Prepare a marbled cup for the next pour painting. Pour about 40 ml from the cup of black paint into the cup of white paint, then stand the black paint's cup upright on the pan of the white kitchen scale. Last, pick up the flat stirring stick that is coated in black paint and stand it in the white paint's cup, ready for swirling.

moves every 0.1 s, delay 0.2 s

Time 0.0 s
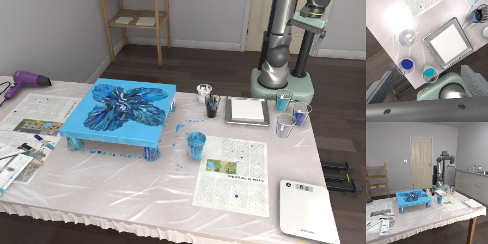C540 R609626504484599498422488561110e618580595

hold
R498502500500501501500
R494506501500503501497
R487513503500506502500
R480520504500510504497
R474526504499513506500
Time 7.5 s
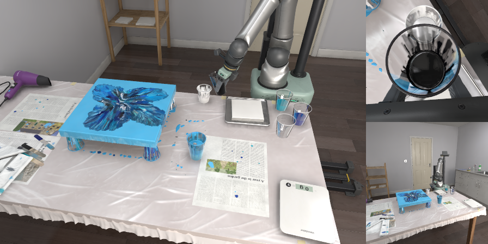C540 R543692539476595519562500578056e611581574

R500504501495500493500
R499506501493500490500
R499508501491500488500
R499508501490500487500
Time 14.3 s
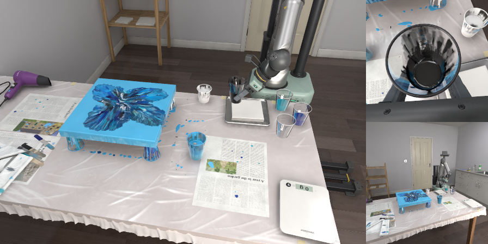C540 R557677495440579515523499597055e617584560

R521500448500482500500
R520499449499481501500
R520500449499481501500
R520500449499482501500
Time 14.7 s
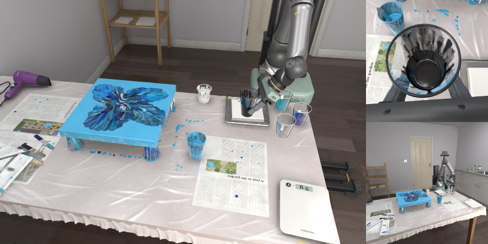C540 R565677476438579500499499600055e619586553

R521500449499482501500
R521499449499482501500
R521499448500481500500
R521500448500481500500
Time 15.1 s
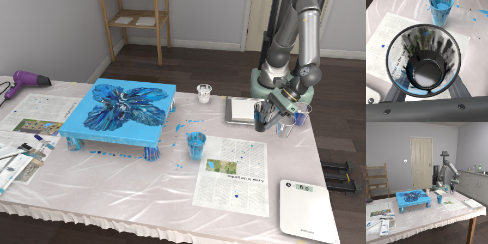C540 R574677453440578482471500596055e620591544

R521500449499482501500
R522500450499482501500
R521503451499483500500
R520507452499485500500
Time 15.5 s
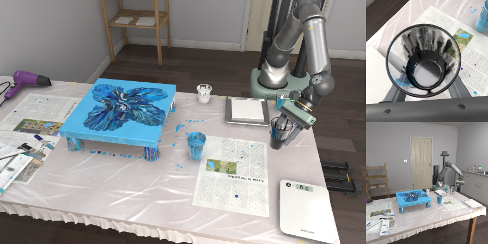C540 R584677427447577464443499582055e619599531

R519514454499487500500
R518521456499489500500
R517527459499492500500
R516531461499493500500
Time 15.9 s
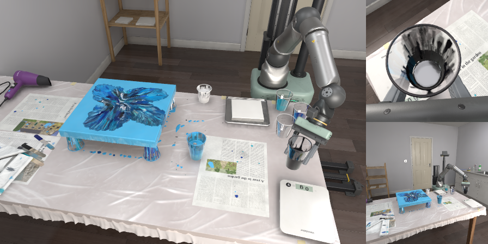C540 R592680409455577454428499569055e618607522

R515530465499494500500
R512525470500496500500
R509517479500497500500
R505511488
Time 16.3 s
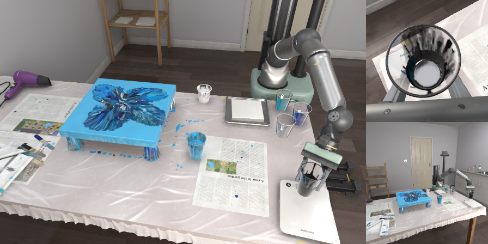C540 R599693391461577449421500561055e618623508

R502504495499499500500
hold
hold
R500500500
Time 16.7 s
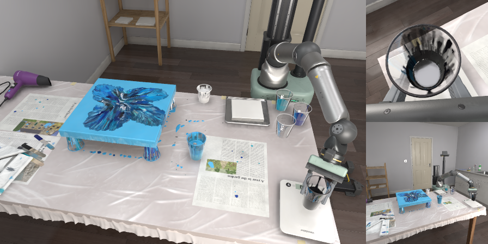C540 R602698385463577448419500558055e619631503

R500501500
R500506500
R500511500
R500518500
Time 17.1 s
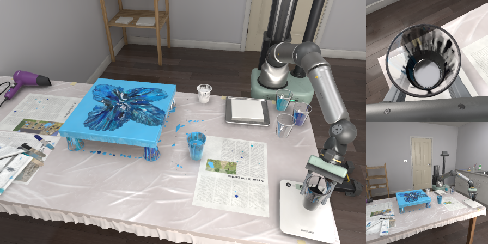C540 R602698385463577448419500558055e619631503

R500521500
R500518500
R500513500
R500507500
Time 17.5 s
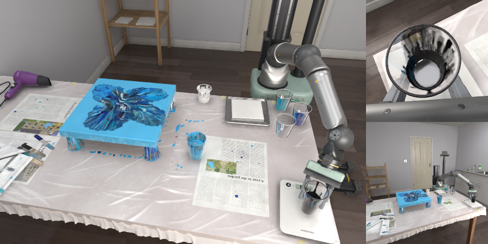C540 R602705385463576448419500558055e620634502

R500504500
hold
hold
hold
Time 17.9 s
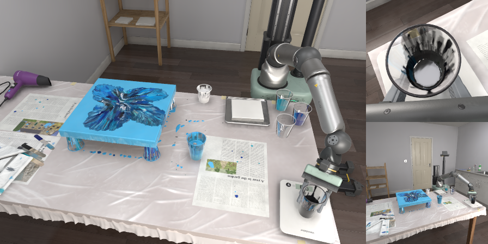C540 R602709385463576448419500558055e620635501

R501500500500500500524
hold
R500501500
hold
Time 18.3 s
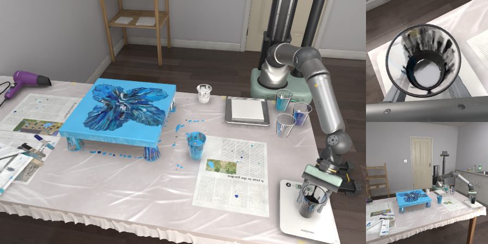C540 R602709385463576448419500558078e620635501

R501498502
R502494504
R505488507
R508483512
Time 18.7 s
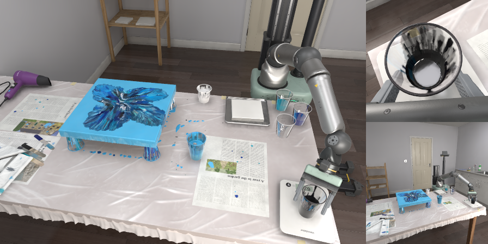C540 R602709385463577448419500558079e620635502

R511476515
R511471515
R510466515
R510462515
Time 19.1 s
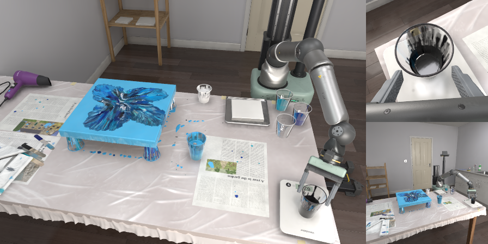C540 R606700391463576447419500558079e622624508

R510460514
R510462513
R508468511
R505478508
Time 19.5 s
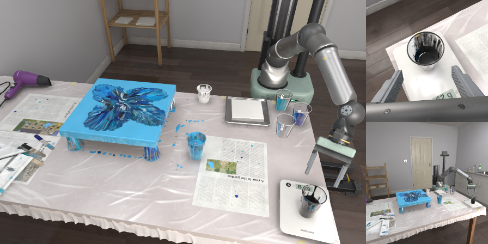C540 R610686396463576447419500558079e623615514

R503488504
hold
R500499500
hold
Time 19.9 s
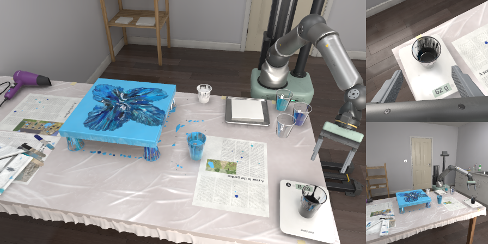C540 R613675400463576448419500558079e623610518

hold
B500499500
B500496500
R500500500 B500491500
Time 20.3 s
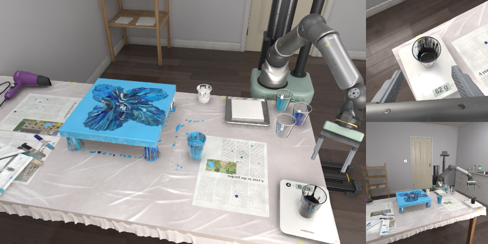C540 R613675400463576448419500558079e623610518

B500485500
B500480500
B500476500
B500472500
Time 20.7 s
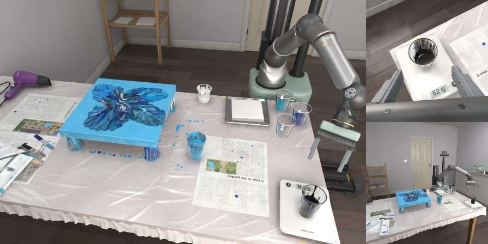C540 R608675401462576448419500558079e617610519

B500468500
B500463501
B500459501
B500455500
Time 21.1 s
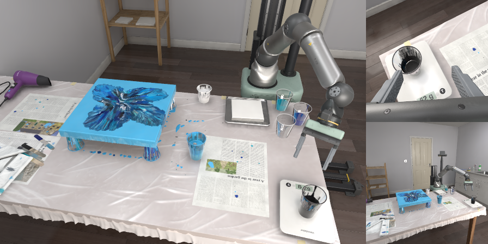C540 R595675403462576448419500558079e604610522

B500451500
B500447500
B500444500
B500441501
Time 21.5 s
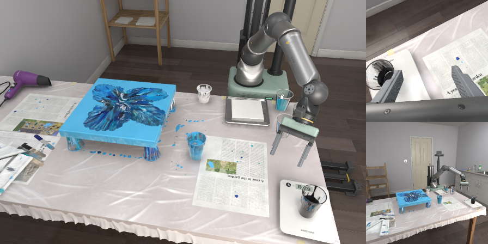C540 R575675407463576448419500558079e583610526

B500438501
B500436500
B500434500
B500432501
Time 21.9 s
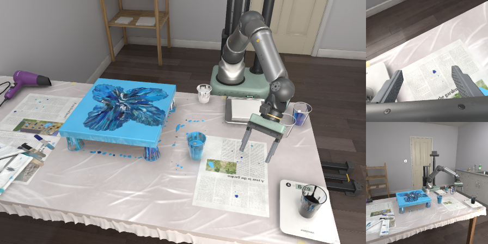C540 R553675411463576447418500558079e563610529

B500430501
B500428500
B500428500
B500427500
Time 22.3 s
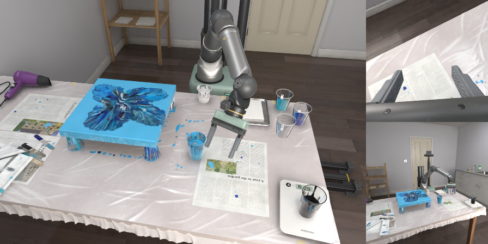C540 R524675416463576447418500558079e534610535

B500426501
B500426501
B500427500
B500427500
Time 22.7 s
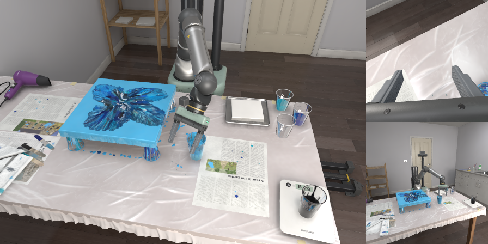C540 R492675422463576447418500558079e502610541

B500427501
B499429501
B499430500
B500432500
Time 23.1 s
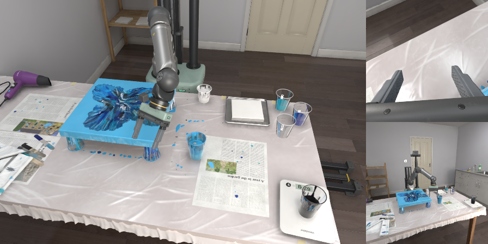C540 R456675429463577447418500557079e462610548

B500434501
B500437501
B500439500
B499442500
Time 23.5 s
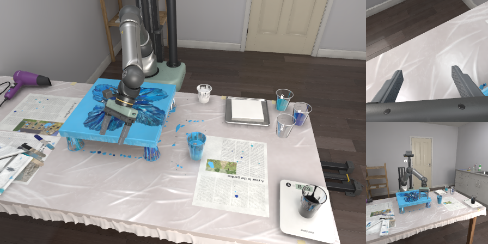C540 R431675433463576447418500557079e440610552

B499446500
B500449500
B500453500
B500456501
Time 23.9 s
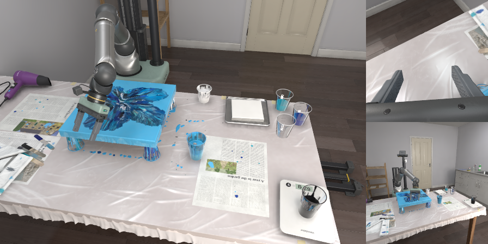C540 R403675438463576447418500557079e409610557

B500460501
B499465500
B499469500
B500473500
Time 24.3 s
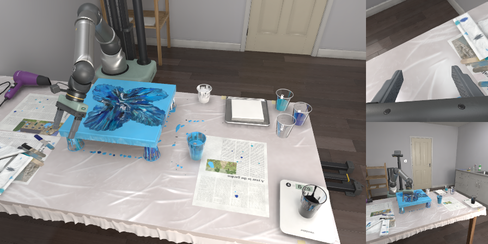C540 R386675441463577447418500557079e396610560

B500478500
B500483500
B500488500
B500492500
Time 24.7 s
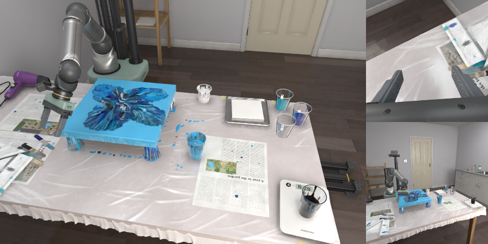C540 R374675444463577447418500557079e384610562

hold
hold
hold
hold
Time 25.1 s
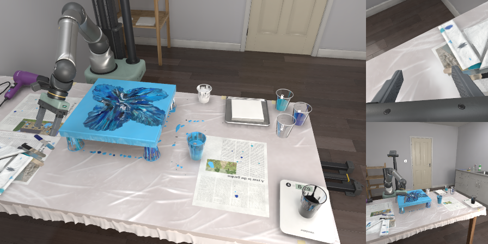C540 R371675444463577447418500557079e380610563

hold
R498501501499503498500
R496503503497506495493
R493505505495510492500
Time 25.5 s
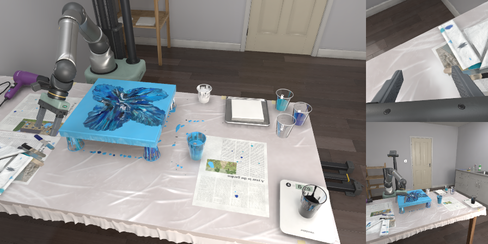C540 R371675444463577447418500558079e380610563

R490506506494515489490
R487508508492520485500
R486510510491522483492
R484510510491523483500
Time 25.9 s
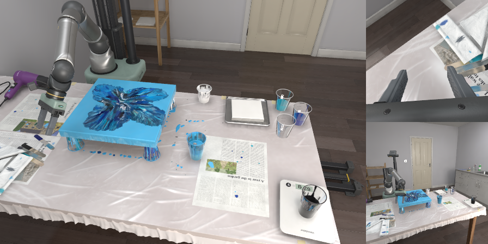C540 R368677446464577448429513569065e380609564

R485510509491524483493
R485510510491524483500
R485510510491524483493
R485510510492524483500
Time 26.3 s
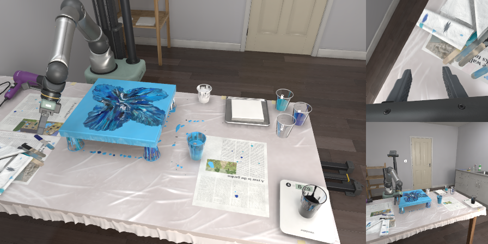C540 R360682451466579449468542585050e378606567

R485510510492524484492
R484510510492524484500
R485510510492524483493
R485510510492524483500
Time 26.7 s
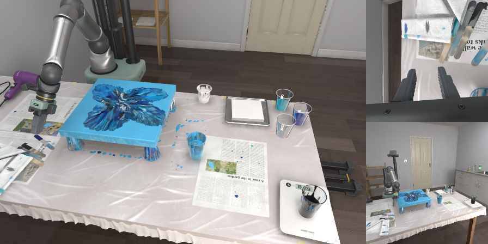C540 R354686455468581450513556582035e378604568

R485509510492525484492
R485509510492525484500
R485510510492525484494
R484510510493525484500
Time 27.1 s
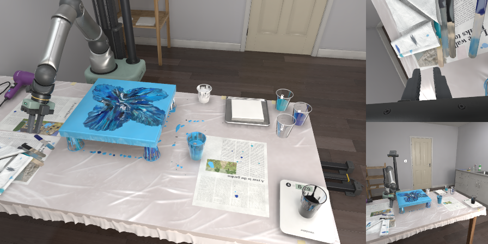C540 R348690459470582452550557565020e377604569

R485511509493524484496
R485512510493525485500
R485513510493525485500
R485513510493525485500
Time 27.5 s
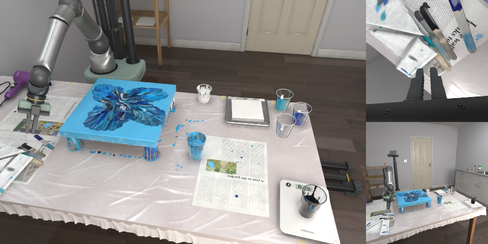C540 R341694464472584453582546533010e376603570

R484514510493525485497
R485515510494526485500
R485515510494525485495
R487513509494523487500
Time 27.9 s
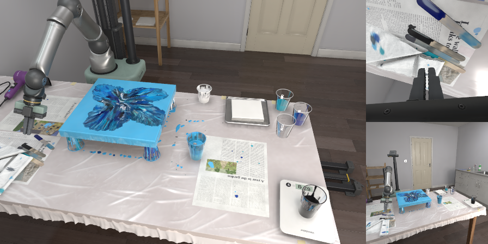C540 R335700468473585454596527493004e375604569

R488510507495519489500
R493507505497514492500
R495505503498509495500
R498502501
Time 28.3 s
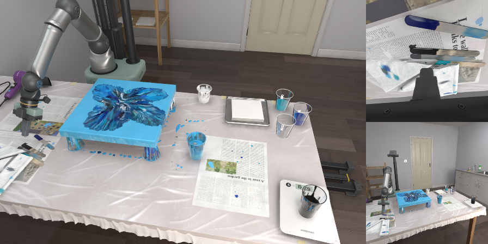C540 R329706472475586456591505459000e373605568

R499501501500501499500
hold
R500500500
R499500500
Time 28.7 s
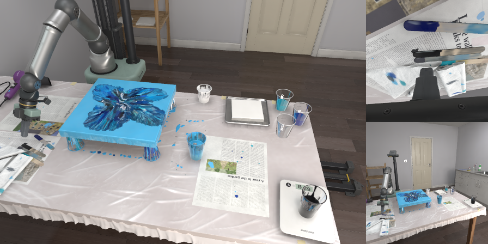C540 R327707473475586456587500451000e372606567

R495503500
R490506500
R481512500
R475517501
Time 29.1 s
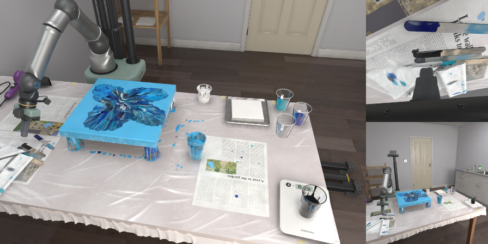C540 R326708473475587456587500451000e371606567

R478519501
R485517500
R493513500
R498509501
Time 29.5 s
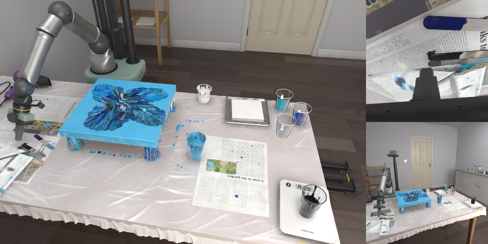C540 R317715473475587456587500451000e363611564

R500506501500500499500
R500504500499500498500
R500503500
R500502500
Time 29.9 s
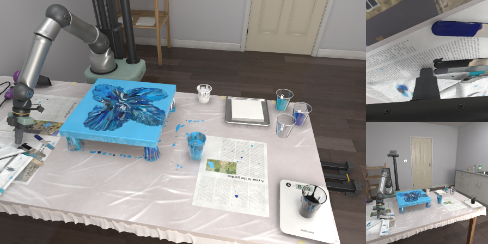C540 R316719474476587456587500451000e361612563

hold
R500502500500500500511
R502502499
R505502497501500500520
